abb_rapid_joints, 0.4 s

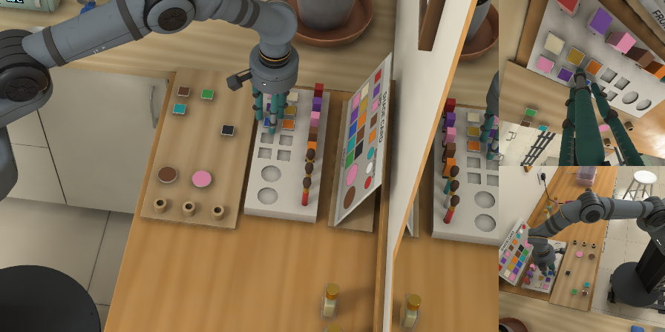R joints -16 19 67 59 -17 63 -66, 697 18 45, 0 0 -100, 71 -70 -1, 38. Torso joints 793. Base. Camera 237 -1028 1477, 21 54 -82, 94 -35 1
MoveAbsJ [-15.7,18.6,67.1,59.1,-16.9,63.3,-65.7], vmax, fine, tool0;
g_MoveTo 37.8;
Set_torso [793.3];
Set_base [0.0,0.0,0.0];

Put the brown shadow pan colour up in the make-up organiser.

MoveAbsJ [-23.8,24.8,58.5,73.6,-14.7,56.2,-61.6], vmax, fine, tool0;
g_MoveTo 41.8;
Set_base [-0.1,0.0,0.0];
